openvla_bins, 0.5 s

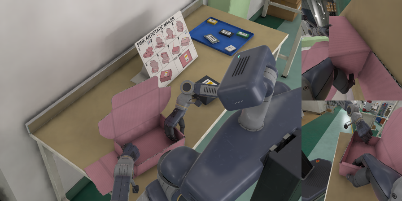R 125 173 1563, 21 90 38, -85 35 -38, 5, tips 19 36 123, 21 55 123, 5 57 123, -12 59 121, -28 63 109. L -120 239 1497, -53 3 85, -74 46 -49, 0, tips 14 -36 107, 19 -50 108, 7 -46 61, -10 -43 56, -22 -42 51. Base. Camera 1241, 1 -72 -69

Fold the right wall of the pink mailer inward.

128 128 127 124 132 130 0 127 124 130 128 130 128 128 129 128 128 128 128 128 128 128 128 128 128 128 128 128 0 128 128 128 128 128 128 128 128 128 128 128 128 128 128 128 128 128 128
